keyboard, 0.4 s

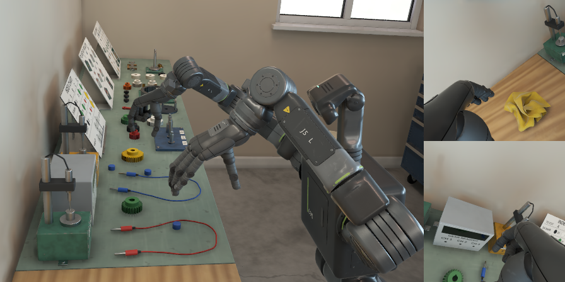R -165 543 1358, -11 99 -8, -97 -8 24, 34, tips 15 11 125, 15 76 126, 6 44 74, -10 40 66, -21 39 60. L 21 433 829, 0 100 0, 99 0 15, 96, tips 15 12 123, 21 -106 124, 4 -106 125, -13 -107 122, -28 -104 102. Base. Camera 1663, 3 38 92, 100 -8 0

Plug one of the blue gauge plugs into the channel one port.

R> a12 f40 w16 k4 e15 j4 x16 thumb 0 7 0 index 0 -5 0
